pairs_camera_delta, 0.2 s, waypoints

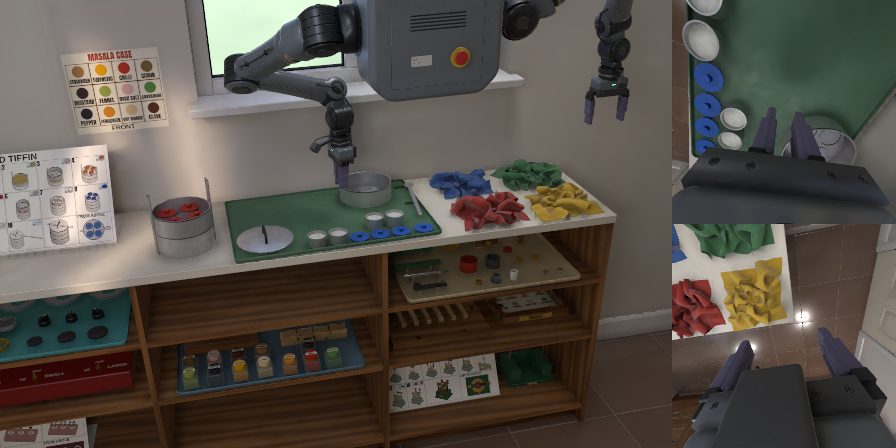R 805 -318 2088, 4 89 45, 98 -14 17, 94. L 17 -129 2146, 3 90 44, -35 -41 84, 24. Base. Camera 1822, -4 -89 -45

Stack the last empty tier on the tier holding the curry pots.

R: position x=+0 y=+0 z=+0 rotation rx=+0.0 ry=+0.0 rz=+0.1 | L: position x=+45 y=-9 z=+24 rotation rx=+0.6 ry=+3.6 rz=+1.5 | base forward=+0 left=+0 turn_left=+0.0
